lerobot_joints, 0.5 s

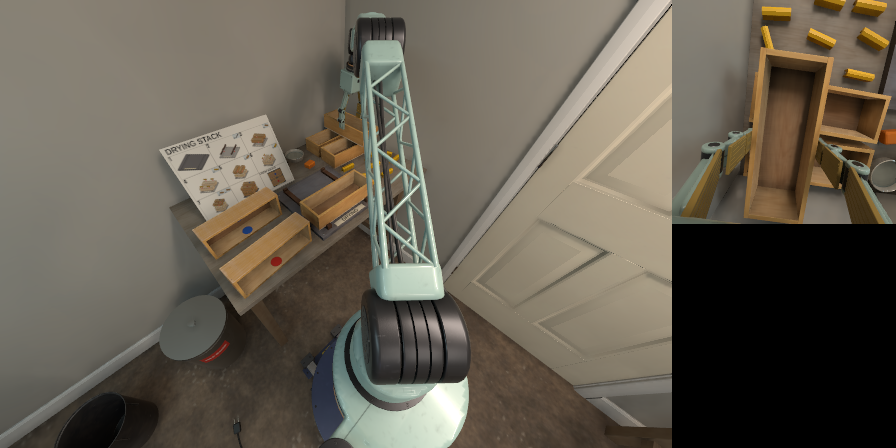R joints 43 63 41 3 72 -43, 844 -723 137, 8 0 -100, 1 100 0, 110. Torso joints 64. Base. Camera 36 156 690, 47 -45 -76, -69 -72 0
{"j1.pos": 42.6, "j2.pos": 63.2, "j3.pos": 40.9, "j4.pos": 3.2, "j5.pos": 72.4, "j6.pos": -42.7, "grip.pos": 62, "t1.pos": 64.4, "forward.pos": 0.0, "left.pos": 0.0, "turn_left.pos": 0.0}

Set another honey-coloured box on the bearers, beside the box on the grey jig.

{"j1.pos": 41.2, "j2.pos": 56.2, "j3.pos": 52.9, "j4.pos": 2.5, "j5.pos": 67.0, "j6.pos": -32.9, "grip.pos": 57, "t1.pos": 64.5, "forward.pos": 0.0, "left.pos": 0.0, "turn_left.pos": 0.0}
